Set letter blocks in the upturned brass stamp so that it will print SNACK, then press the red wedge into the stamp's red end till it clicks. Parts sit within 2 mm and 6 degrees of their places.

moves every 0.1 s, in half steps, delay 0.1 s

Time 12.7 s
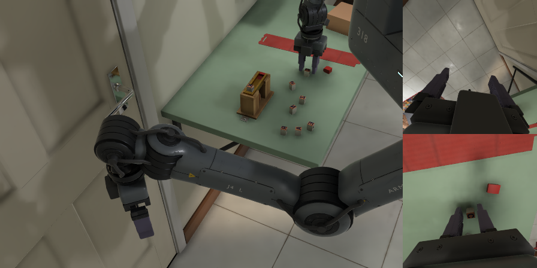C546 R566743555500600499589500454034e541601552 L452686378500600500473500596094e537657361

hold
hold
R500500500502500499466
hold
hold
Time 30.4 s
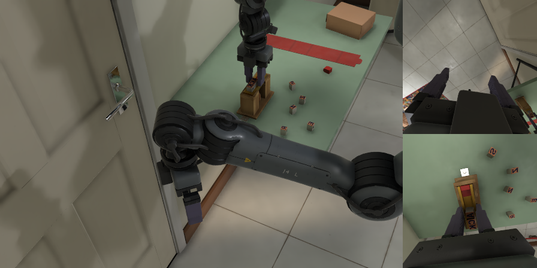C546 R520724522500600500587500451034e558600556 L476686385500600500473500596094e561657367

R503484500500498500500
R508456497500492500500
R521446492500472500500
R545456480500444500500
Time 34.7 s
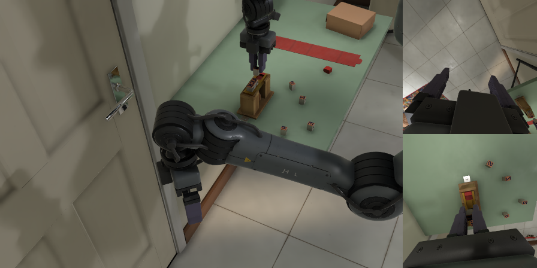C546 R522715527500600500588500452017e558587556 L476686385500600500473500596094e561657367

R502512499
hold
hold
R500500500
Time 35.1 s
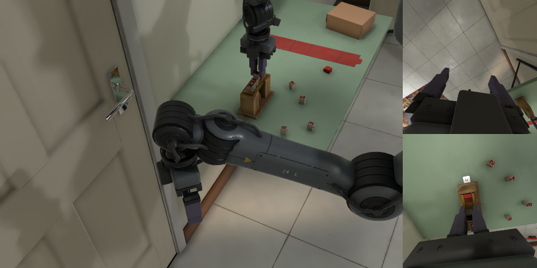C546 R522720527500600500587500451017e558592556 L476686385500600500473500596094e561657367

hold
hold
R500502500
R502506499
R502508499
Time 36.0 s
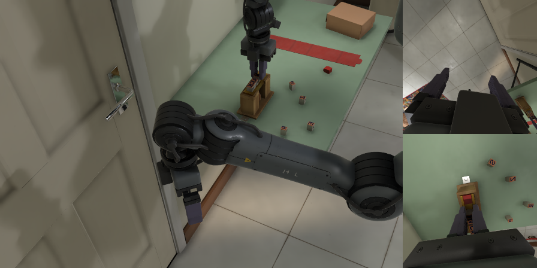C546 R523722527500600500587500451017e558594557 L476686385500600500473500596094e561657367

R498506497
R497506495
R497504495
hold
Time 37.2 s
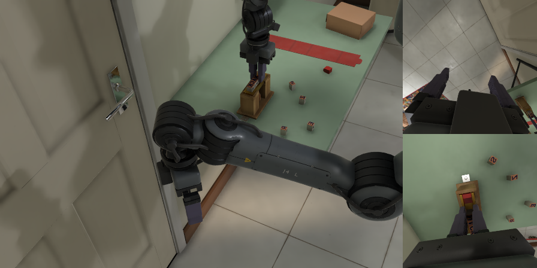C546 R522724526500600500587500451017e558596557 L476686385500600500473500596094e561657367

hold
R500496500
R504474502500502500500
R511452505500508500500
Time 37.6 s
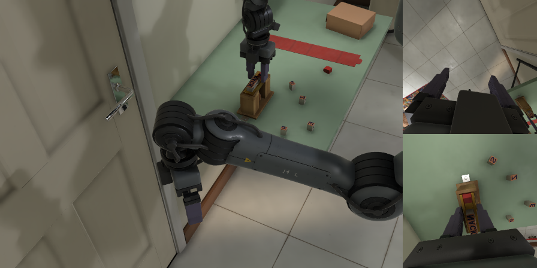C546 R522722526500600500587500451034e558596557 L476686385500600500473500596094e561657367

R535450514500524500500
R561464523500540500500
R573500529500548500500
R573536529500550500500
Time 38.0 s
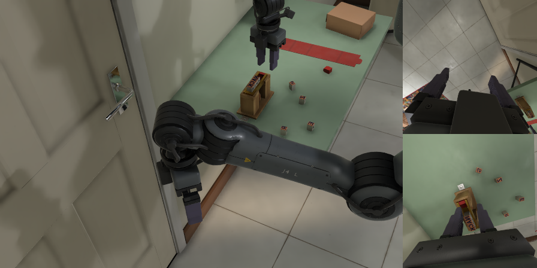C546 R530714529500600500577500437034e559580555 L476686385500600500473500596094e561657367

R566558527500546500500
R556566524500538500500
R544560517500530500500
R532546514500522500500
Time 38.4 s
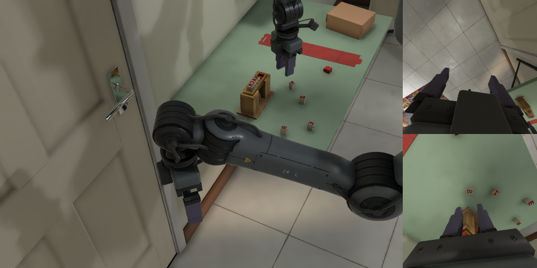C546 R545726535500600500548500412034e560584556 L476686385500600500473500596094e561657367

R517524507
R504506502500502500500
R500500500
hold
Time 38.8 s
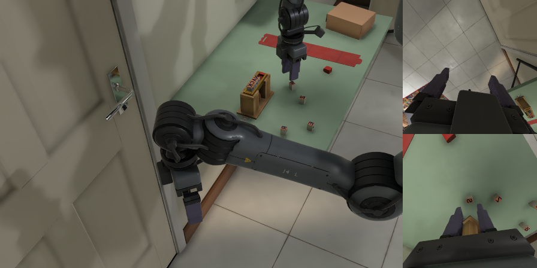C546 R549731536500600500542500409034e560589557 L476686385500600500473500596094e561657367

R500504500
R500524500
R500546500500502500500
R502554499
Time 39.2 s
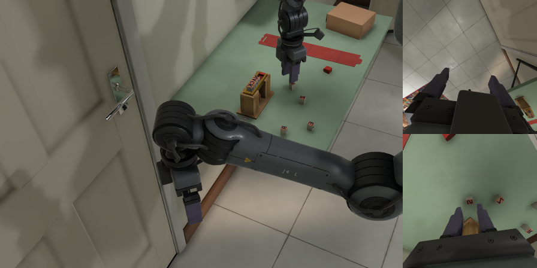C546 R548735537500600500542500409034e560592557 L476686385500600500473500596094e561657367

R502546499
R500526500
R501508502
hold
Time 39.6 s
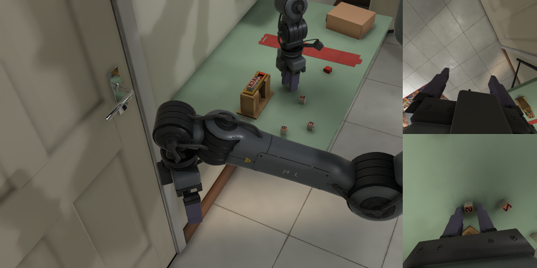C546 R549743536500600500541500409034e561601557 L476686385500600500473500596094e561657367

R500500500
R500500500500500500466
hold
hold
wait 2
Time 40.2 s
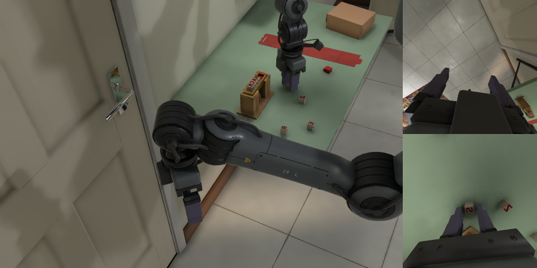C546 R549743536500600500541500409034e561601557 L476686385500600500473500596094e561657367

hold
R499494498500498500500
R496470498500484500500
R492446499500468500500
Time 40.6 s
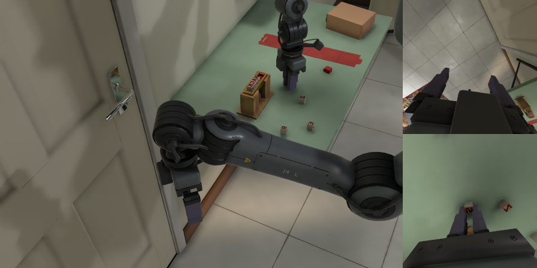C546 R549742536500600500542500409017e561601557 L476686385500600500473500596094e561657367

R484440499500446500500
R482446496500426500500
R483454493499418498500
R484460494499418498500
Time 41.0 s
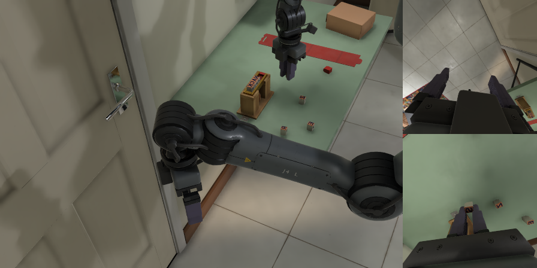C546 R546730536500600501574501433017e560589557 L476686385500600500473500596094e561657367

R479462495498418501500
R481462494500416500500
R482462496500416500500
R482464496500418500500
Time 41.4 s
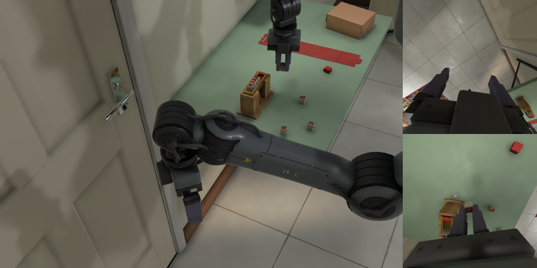C546 R542721535500600500600500491017e559581555 L476686385500600500473500596094e561657367

R482466496500416500500
R481470494500416500500
R479476495500418500500
R481482494500416500500
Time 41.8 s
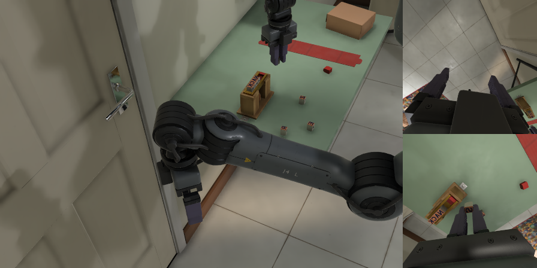C546 R538714534500600500585500552017e557574553 L476686385500600500473500596094e561657367

R481488494500416500500
R481492494500418500500
R482496496500418500500
R482498496500416500500
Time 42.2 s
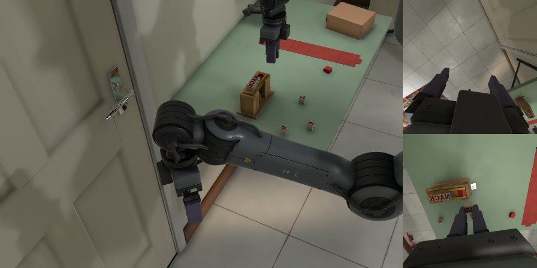C546 R533711532500600500537500593017e555571552 L476686385500600500473500596094e561657367

R482500496500416500500
R481500494500418500500
R481500494500418500500
R479502495500416500500
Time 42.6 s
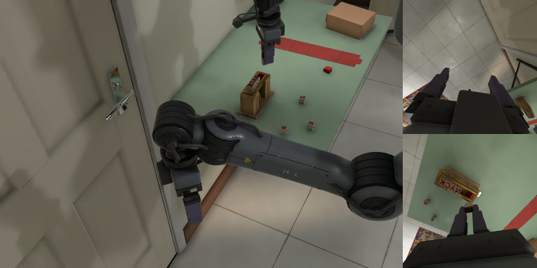C546 R529710531500600500473500596017e553572551 L476686385500600500473500596094e561657367

R482512496500416500500
R484524494500422500500e486526500
R488540497500442500500e490544507
R493546497500466500500
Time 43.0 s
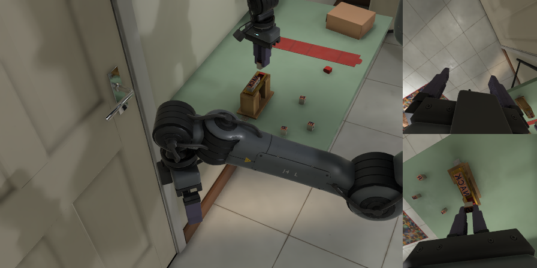C546 R526712530500600500426500567017e550575550 L476686385500600500473500596094e561657367

R497530500500486500500
R498510501500496500500
hold
hold
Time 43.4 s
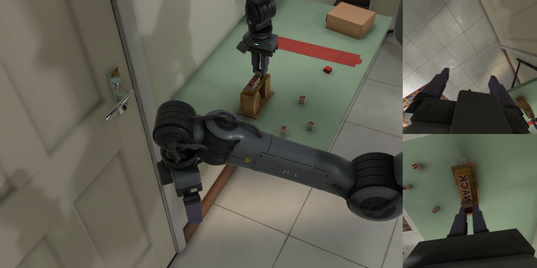C546 R524720530500600500413500549017e551583552 L476686385500600500473500596094e561657367

hold
R499502498
R498504497
R499506498
R497508500
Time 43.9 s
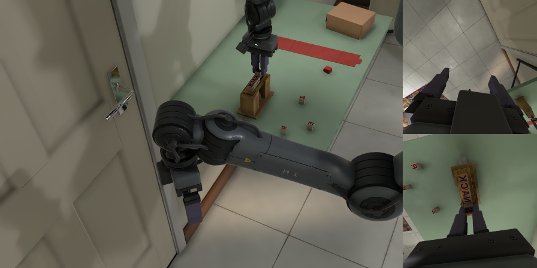C546 R524720530500600500413500549017e551584553 L476686385500600500473500596094e561657367

R497510500
R499510498
R499508498
R498508497
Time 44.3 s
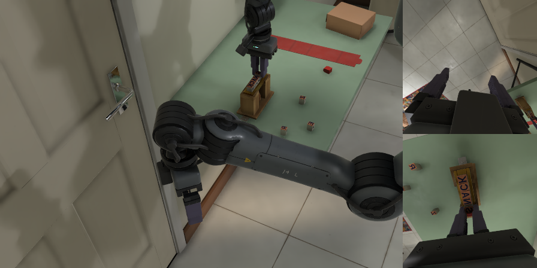C546 R524722530500600500413500549017e552587553 L476686385500600500473500596094e561657367

R498506497
hold
hold
R500500500500500500517
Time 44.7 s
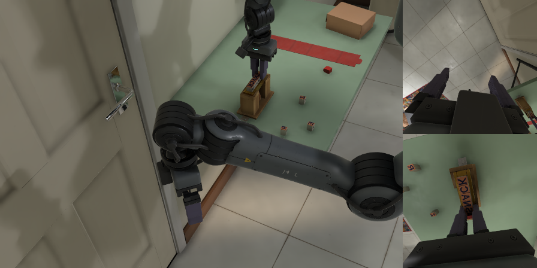C546 R523723529500600500413500549017e552589554 L476686385500600500473500596094e561657367

hold
hold
hold
hold
hold
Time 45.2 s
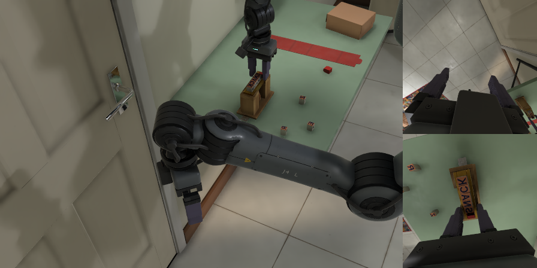C546 R523723529500600500413500549034e552589554 L476686385500600500473500596094e561657367

R500496500
R503468500498502501500
R510442503497508502500
R537448513490528507500
R568468523484552512500
